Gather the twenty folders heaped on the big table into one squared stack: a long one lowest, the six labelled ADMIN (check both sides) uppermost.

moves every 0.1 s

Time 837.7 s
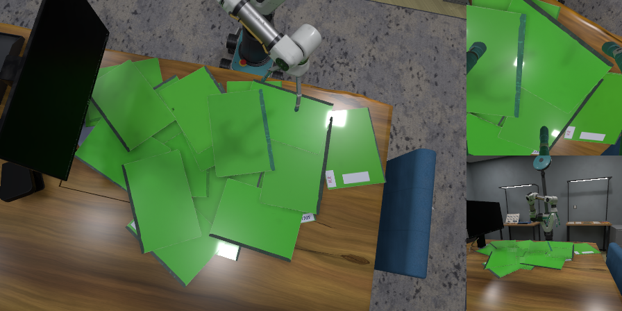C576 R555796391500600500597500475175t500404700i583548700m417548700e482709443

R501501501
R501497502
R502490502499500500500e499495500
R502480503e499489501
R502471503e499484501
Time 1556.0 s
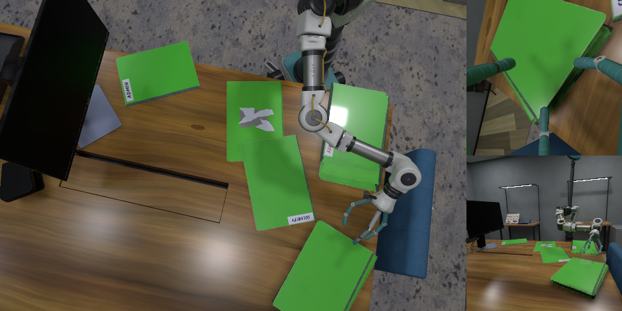C576 R618827258459564435535576554094t500447699i547527699m454527700e575791359

R505476509
R503487505
hold
hold
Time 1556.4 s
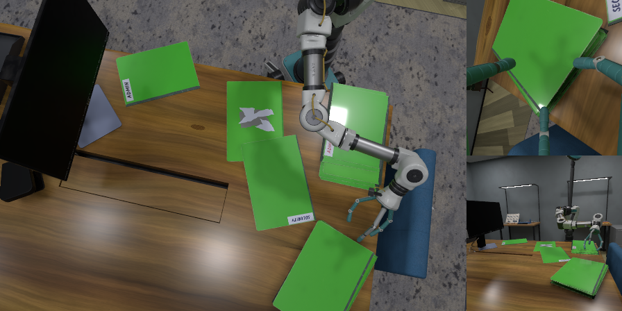C576 R619822260460567438536574556094t500447699i546527699m454527700e575789358

hold
R487502501
R472505500500499500500
R454509499501498500500
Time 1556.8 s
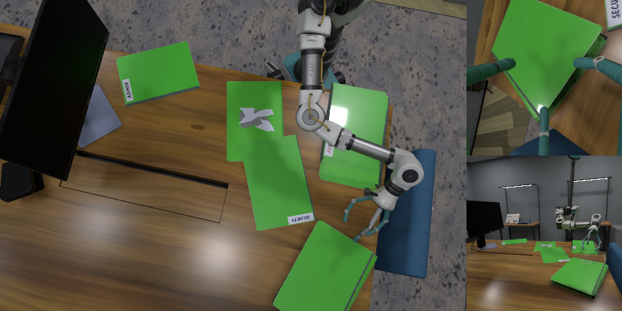C576 R614822260460567438536574557094t500447699i546527699m454527700e571789359

R442511499501497499500
R435512499501496499500
R432513500501496499500
R431512500502496499500
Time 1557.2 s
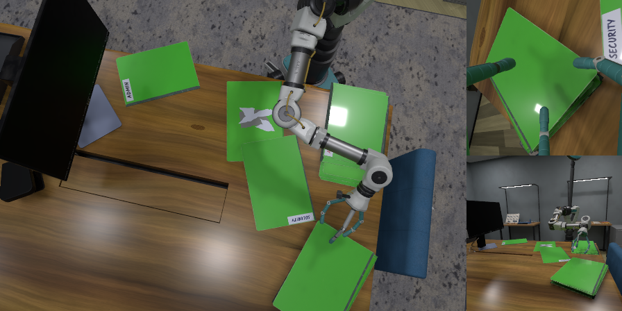C576 R593827259464569437534573559094t500447699i546527699m454527700e552791362

R432512500502496499500
R432512499502496500500
R433514499501496500500
R442516499501497500500
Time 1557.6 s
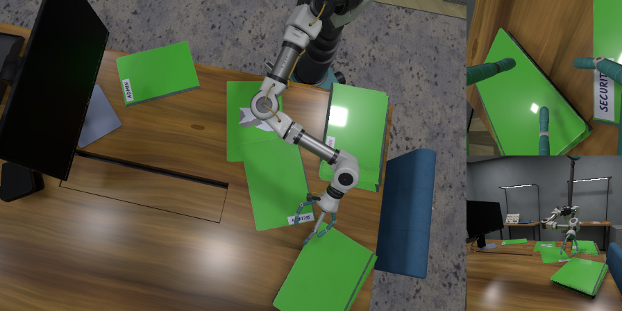C576 R570831258467570437532571562094t500447699i546527699m454527700e532789369

R454519500
R473522500
R489524499500499500500
R502518497
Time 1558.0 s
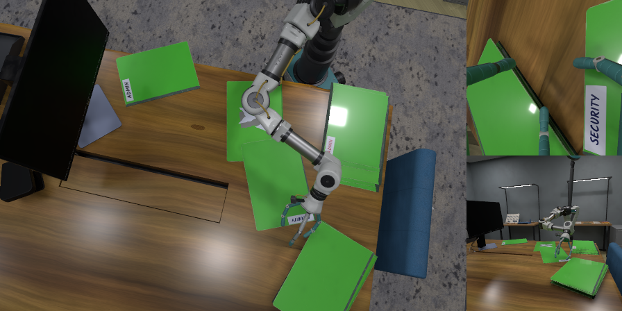C576 R561839258468570437531571563094t500447699i546527699m454527700e524789374

R508510496
R509503496500500500500
R508501497
R506500497
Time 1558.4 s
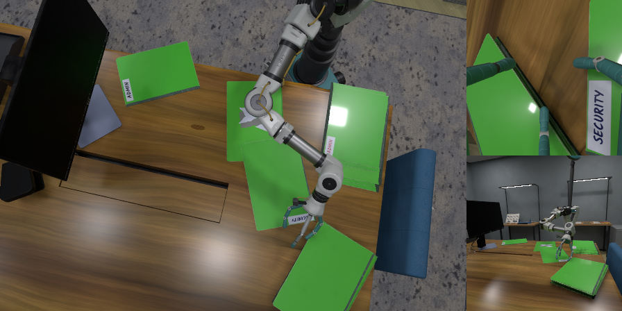C576 R563840256468571437531571563093t500447699i546527699m454526700e527790373

R506500498
R506500498
R506500498
hold
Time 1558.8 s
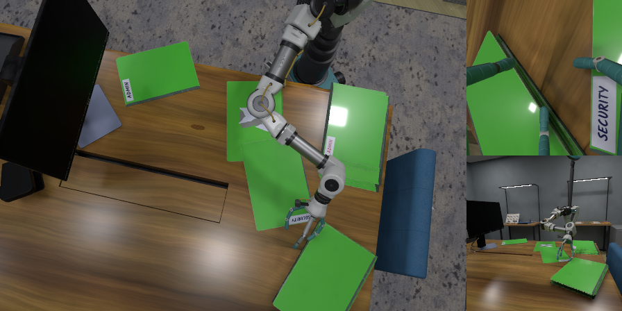C576 R565840255468571437531571563093t500447699i546527699m454526700e529791372

hold
hold
R496495503
R495489505
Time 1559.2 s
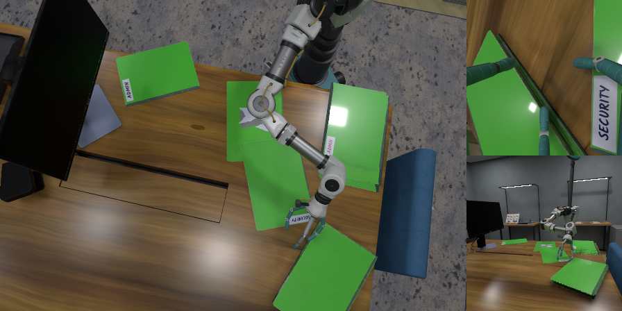C576 R565840255468571437531571563093t500447699i546527699m454526700e529791371

R504482501500501499500
R520479495501502499500e519493487
R540484486501503499500
R553491479502505499500
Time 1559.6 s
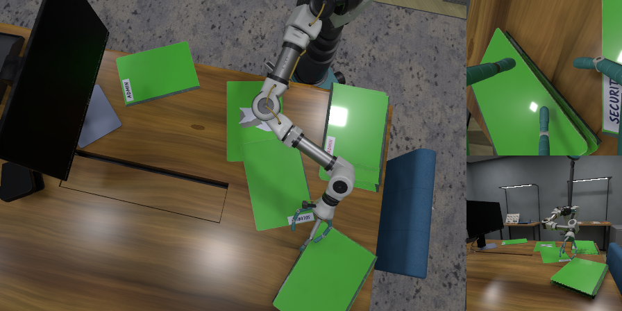C576 R572834252468572438533570563093t500447699i546527699m454526700e534789368

R562497476502505499500
R565499474501505499500
R565499475501505500500
R562500476501505499500
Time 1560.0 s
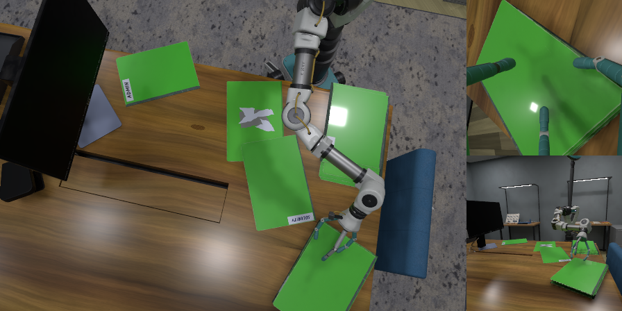C576 R593834243465574442538568563093t500447699i546527699m454526700e560789360

R553503480501505500500
R540506485
R523510492500502500500
R510512497
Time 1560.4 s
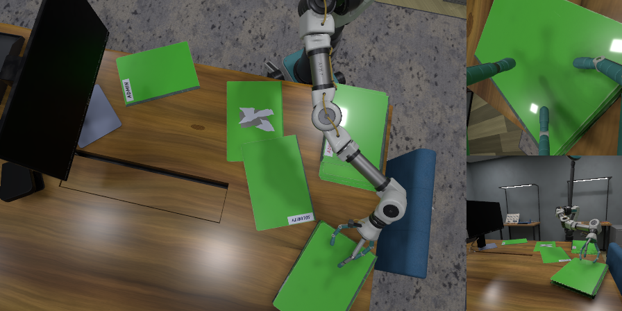C576 R606837238463574445541567562093t500447699i546527699m454526700e585785358

R503511501
R501509503
R502505505
R503502507
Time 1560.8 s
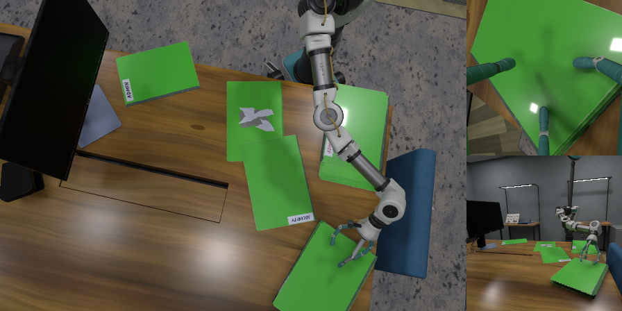C576 R607839239463574444541567562093t500447699i546526699m454525700e587786358

R503501508
R503501507
R502501506m500502500
Ri500502500
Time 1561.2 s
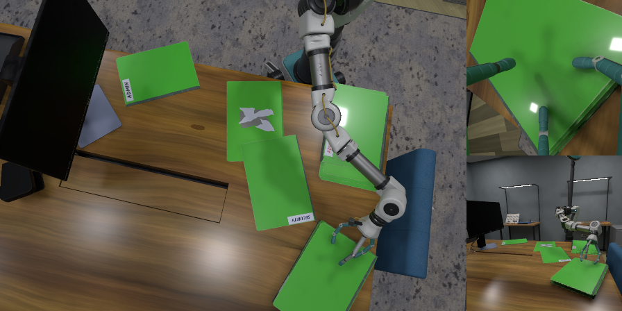C576 R608839240463574444541567562092t500447699i546525699m454525700e585787358

Rm500503500
hold
Ri500503501
Rm500504500
R500496502
R500489502i500503500
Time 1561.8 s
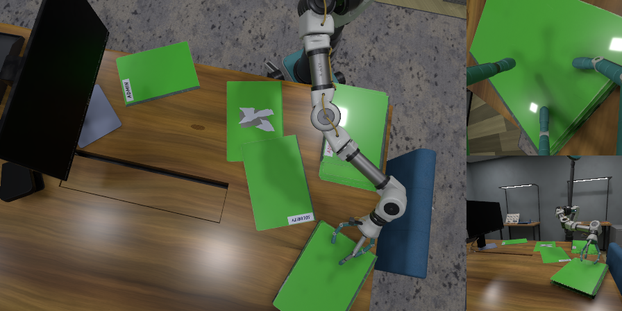C576 R608839240463574444541567562093t500447699i546527700m454527699e585787358

R493480504i500503500
R481472508499502500500i500500499m499500500
R463474513499503500500i500499500m500498500
R445484518499505500500
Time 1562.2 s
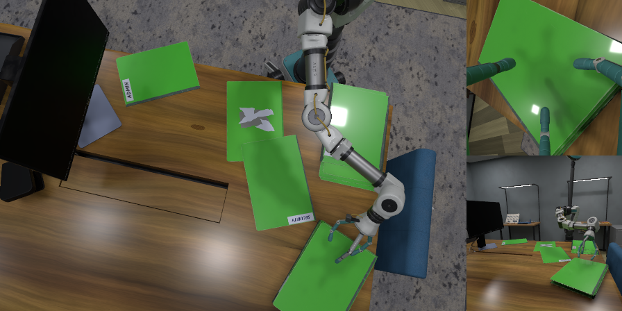C576 R600831243462574444542567561094t500447699i546528700m454528699e577786358

R433494522500506501500i501499500e435504506
R427498524500507501500i500499500
R426499525499508501500
R426499525499508501500
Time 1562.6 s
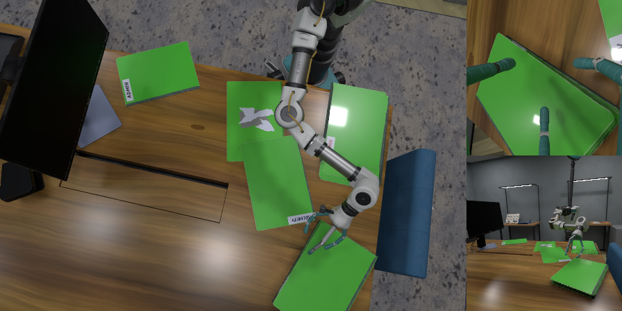C576 R575830250457573447547568556094t500447699i546527700m454527699e554788361

R426500525499507501500
R425500524500507501500
R425500524500507501500
R426499524500507500500
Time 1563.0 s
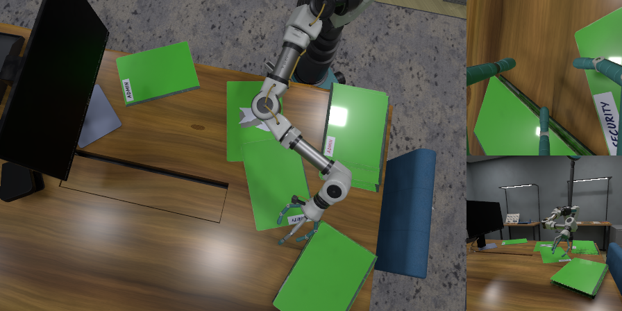C576 R550830258452572450550569552094t500447699i546527700m454527699e533788368

R426499525499507501500
R426499525499507501500
R426500525500508501500
R426499524500508501500
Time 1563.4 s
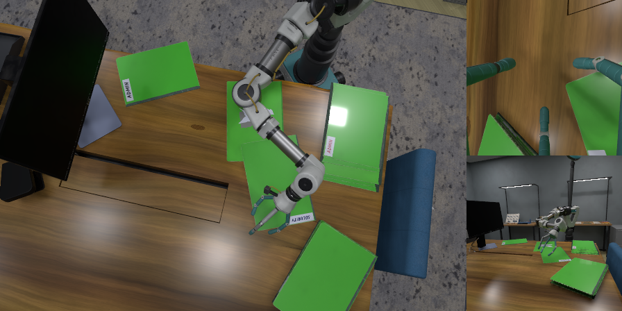C576 R524830266448572454554570547094t500447699i546527700m454527700e516783378

R426499524500507501500
R425499524499507501500
R425499524499507500500
R426499524499507500500
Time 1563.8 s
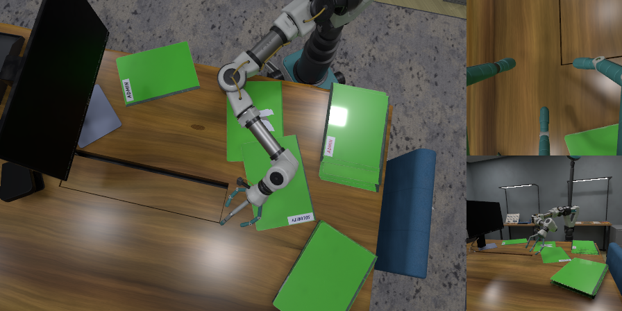C576 R498830274444571458557570542094t500447699i546527700m454527700e503775388

R426499524500507501500
R426499524500507501500
R426500524500507501500
R425500524499507501500
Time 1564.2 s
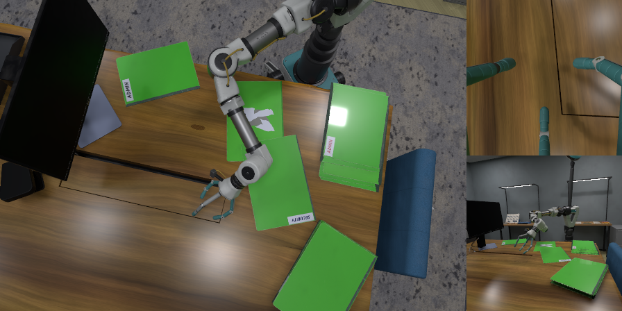C576 R473830282440570462560571537094t500447699i546527700m454527700e495765397

R425499525499507501500
R426499525499507501500
R426499525500507501500
R426499524500507501500
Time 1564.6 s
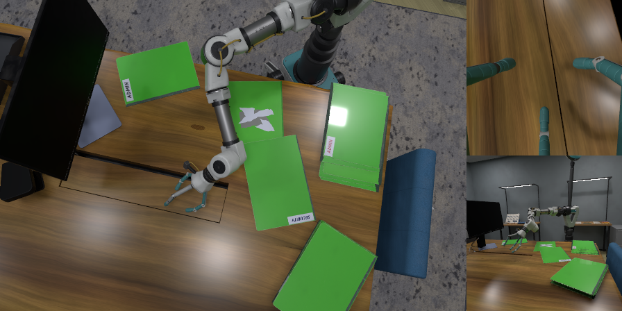C576 R447830290436569467562572532094t500447699i546527700m454527700e491756403

R425499524500507501500
R425499524499508501500
R427499524499507501500
R429499523499507501500
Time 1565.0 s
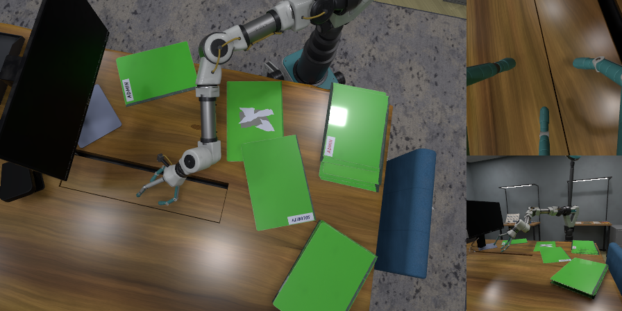C576 R421830297433569472564572526094t500447699i546527700m454527699e490754405

R437499521500506501500
R450499518500505501500
R468500513
R484499508
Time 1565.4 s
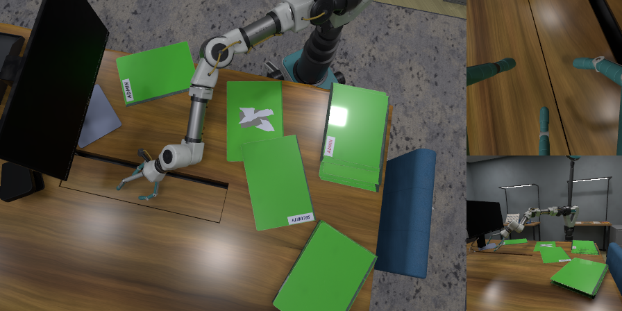C576 R405830302431569476565573523094t500447699i546527700m454527700e491757403

hold
hold
R501500502
hold
B500500501
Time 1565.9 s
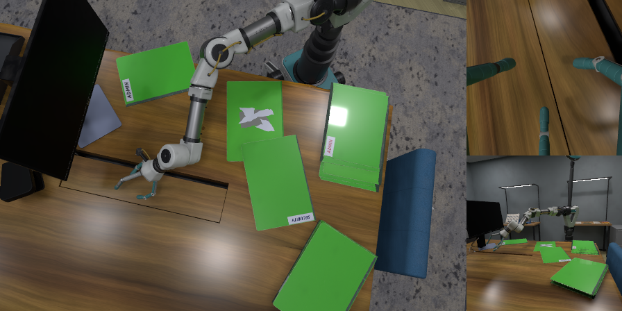C576 R404830302431568476565573523094t500447699i546527700m454527700e491757403

B502498507
B505495518
B509492530
B513489542
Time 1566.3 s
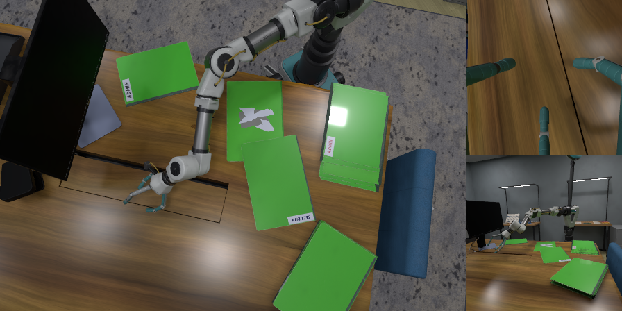C576 R416830285433568471563573527094t500447699i546527700m454527700e495758394

B516486553
B519484562
B521483568
B523483572
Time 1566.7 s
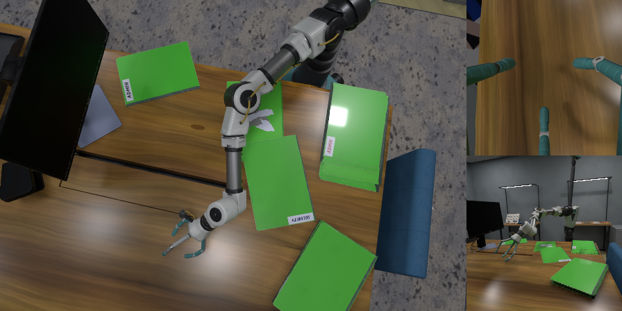C576 R456831239440569459557573539094t500447699i546527700m454527700e512758363

B523482574
B523482574
B522482572
B521484568
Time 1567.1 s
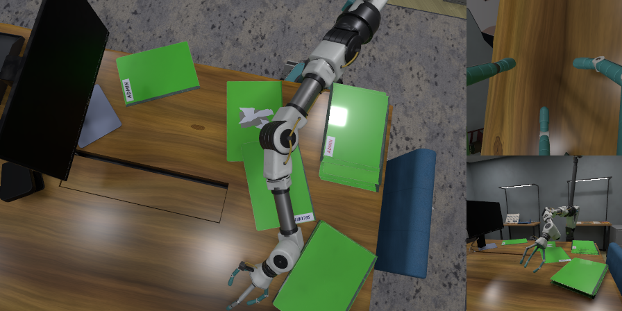C576 R513830198450569447546573550094t500447699i546527700m454527700e539757331

R500498503499500500500 B518485561
R500498504 B516487552
B512490541
B509493529
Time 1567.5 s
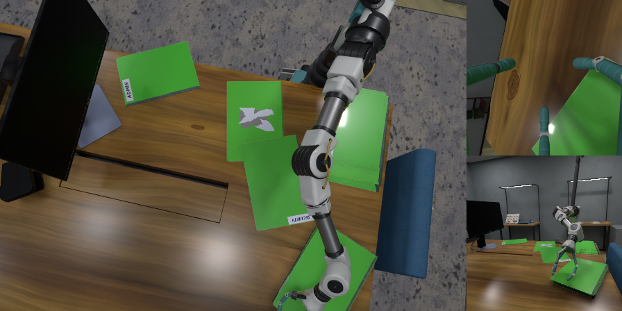C576 R555831178458568440539573556093t500447699i546527700m454527700e563757312

B505496517
hold
hold
hold
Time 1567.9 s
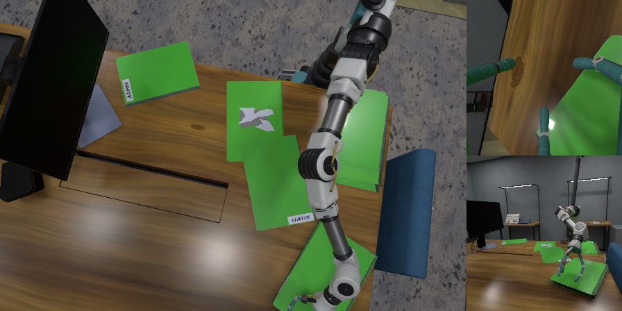C576 R561830177460568439538573557093t500447699i546527700m454527700e568756309

hold
hold
hold
hold
hold
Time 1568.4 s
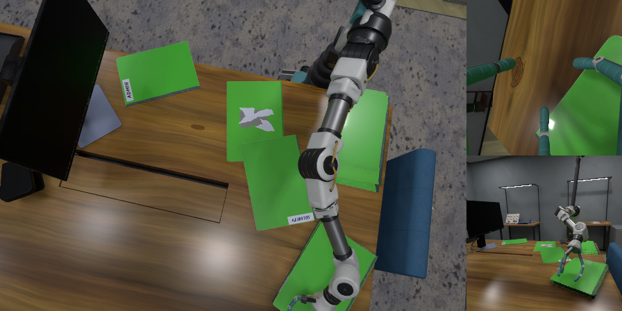C576 R561830176460568439538573557093t500447699i546527700m454527700e568757309

R496508497
R492515493
R492521492
R494520495
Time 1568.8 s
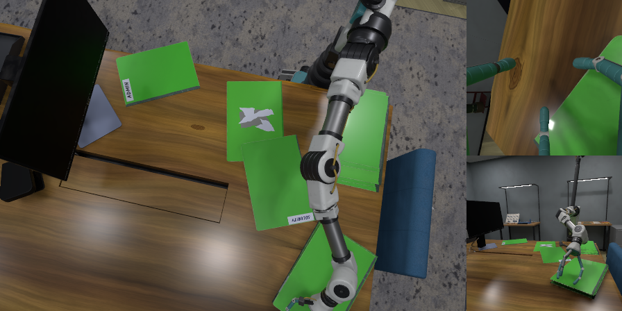C576 R559834174460568439538573557093t500447699i546527700m454527700e571762308

R497518499
R499515503
R501510506
R503505509
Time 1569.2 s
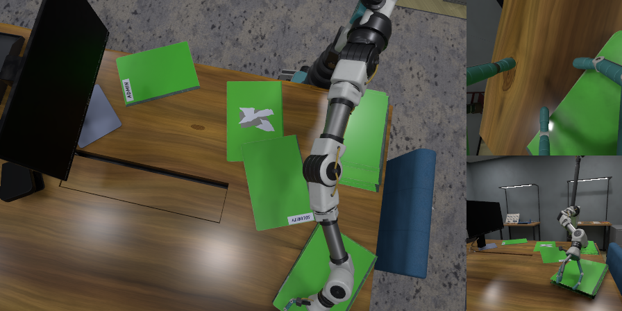C576 R558840173460568439538573557093t500447699i546527700m454527700e574767307

R504501509
R504500509
R504500509
R503500508
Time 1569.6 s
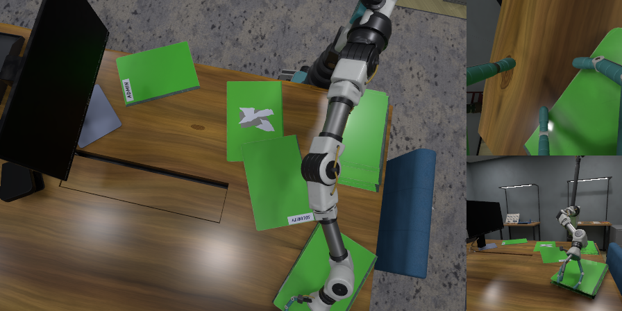C576 R560840175460568439537573557093t500447699i546526700m454526699e572764308

R503499508
R503500507
hold
Rm499502500
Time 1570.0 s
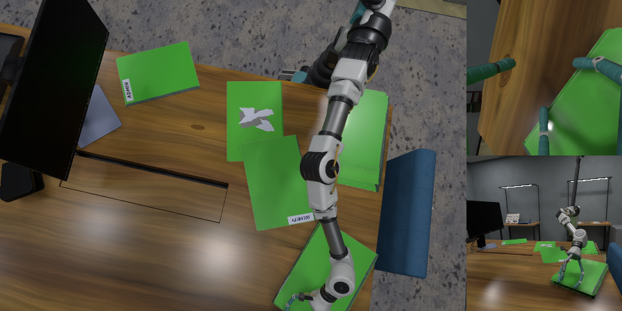C576 R561840177460568439537573557093t500447699i546526700m454526699e571762308

hold
hold
R499492502t500495500i505504499m494505500
R499484500500501500500t500489500i512508499m488509500
R499476500t500485500i515509499m483512499
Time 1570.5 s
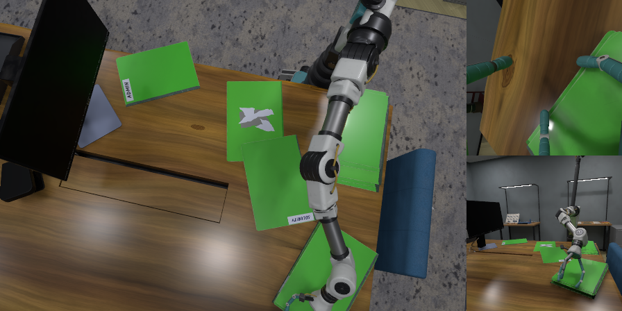C576 R561837176460568439538573557111t500439700i554531699m446532700e570761308

R499473502t500489500i510505500m490505500
R501471504500499500500m497501500
R506470506501497500500
R523475514502490499500
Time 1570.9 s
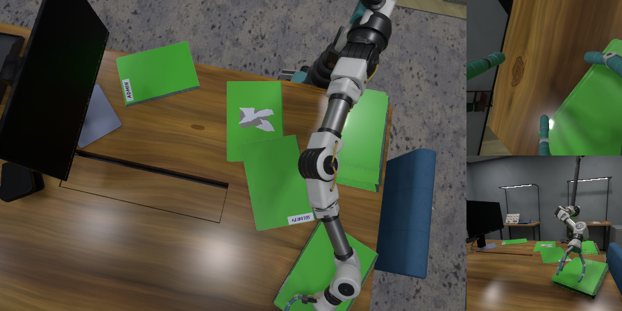C576 R562828177461569439537573558126t500431700i561535699m439535700e568756309

R542484523504483498500
R557491532506477497500
R565494536507474497500
R568496538508472497500
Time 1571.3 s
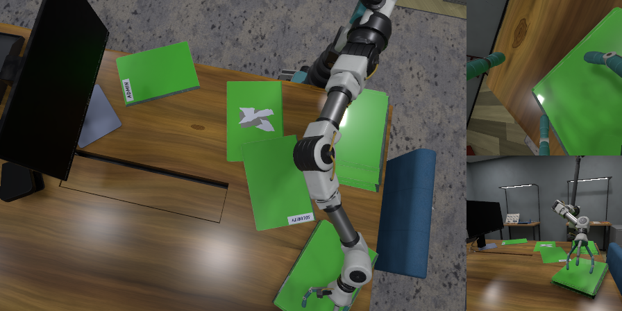C576 R582825186479573435522568570126t500431700i561535699m440535700e562743314

R569495537508472498500e490484509
R570495536508472498500
R571495536508471499500
R570495535508471499500
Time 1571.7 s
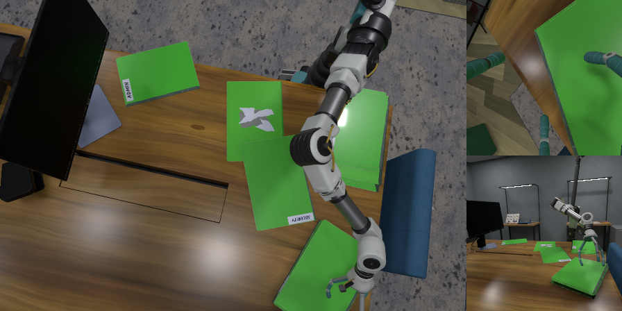C576 R607824198501579439498561579126t500431700i561535699m440535700e559737317

R570495535508471500500
R571495534508472501500
R571495534508472502500
R570495533508472502500
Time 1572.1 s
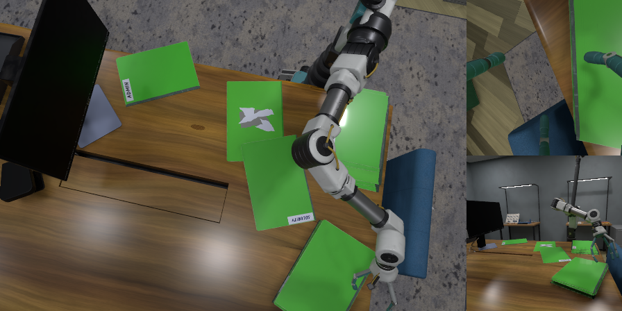C576 R632822210518585450470553579126t500431700i561535699m440535700e560738316

R566495532507473502500
R555496527505478502500
R541497521504483502500
R524498513
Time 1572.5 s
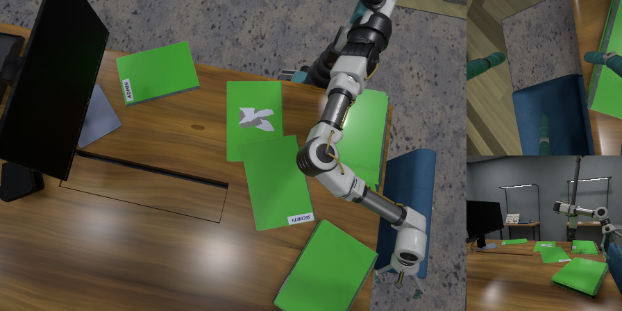C576 R651821219526588461450547572126t500431700i561535699m440535700e565745312

R511499507501495500500
hold
hold
hold
hold
